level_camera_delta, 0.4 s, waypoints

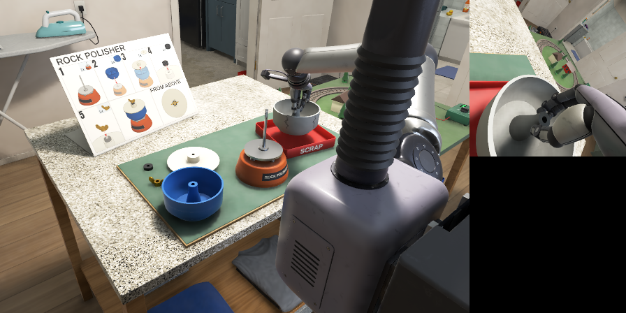R 204 469 1007, 0 100 0, 51 0 86, 14, tips 13 24 105, 20 51 106, 5 51 105, -9 36 47. Base. Camera 1471, 1 54 84, 100 -3 0

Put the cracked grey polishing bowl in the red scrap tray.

R500515500500500500486t502517495i498490496m500493497r500499500 B500500500
